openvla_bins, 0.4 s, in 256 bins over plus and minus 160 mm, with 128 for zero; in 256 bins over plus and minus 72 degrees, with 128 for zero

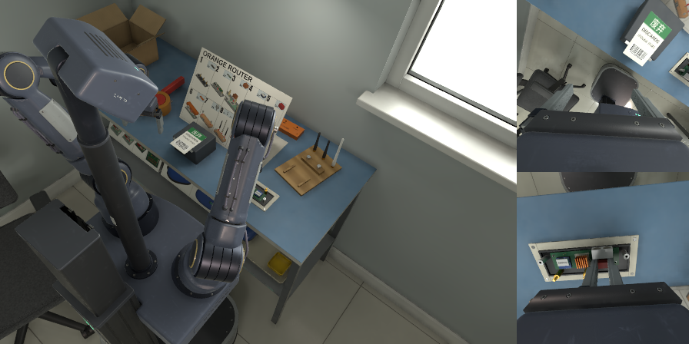R -51 28 1364, -8 61 79, -78 -53 33, 17. L -377 -152 1231, -8 61 79, 97 22 -7, 110. Base. Camera 1119, 8 -61 -79

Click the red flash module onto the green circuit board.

127 132 132 128 128 128 0 128 128 127 128 128 128 255 128 128 128
